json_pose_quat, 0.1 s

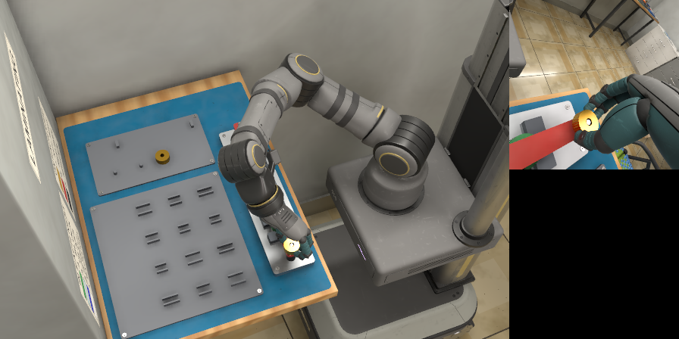R 367 146 884, 1 -1 -100, -52 85 -1, 23, tips 12 22 104, 20 58 105, 6 58 105. Base. Camera 614 655 1980, -18 -52 -83, -94 33 0
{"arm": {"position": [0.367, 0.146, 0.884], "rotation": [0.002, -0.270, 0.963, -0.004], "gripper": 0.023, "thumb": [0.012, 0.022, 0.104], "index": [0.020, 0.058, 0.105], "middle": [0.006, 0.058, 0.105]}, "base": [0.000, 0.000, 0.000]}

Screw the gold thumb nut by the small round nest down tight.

{"arm": {"rotation": [0.000, 0.041, 0.999, 0.002], "gripper": 0.008, "thumb": [0.014, 0.039, 0.100], "index": [0.019, 0.050, 0.103], "middle": [0.005, 0.051, 0.102]}}
